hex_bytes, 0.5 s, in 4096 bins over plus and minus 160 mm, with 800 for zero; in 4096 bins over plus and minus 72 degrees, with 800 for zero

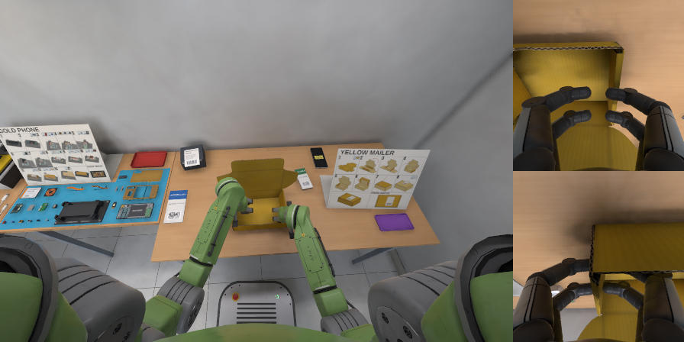R 129 828 346, -3 90 44, -100 0 -7, 11, tips 19 -12 127, 18 15 130, -18 12 128, -18 -12 127. L -77 775 342, 2 98 21, -100 3 -2, 18, tips 18 16 130, 18 -17 131, -18 -17 130, -18 18 130. Base. Head 0 55. Camera 866, 0 82 57, 100 0 0

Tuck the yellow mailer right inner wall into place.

7FD7FF804800800800FFF80080080080D80480B80D7FF7F380D7FC80A6372AF85A8F98E091EF648007DA80180086280180086280180079F801800800800800800
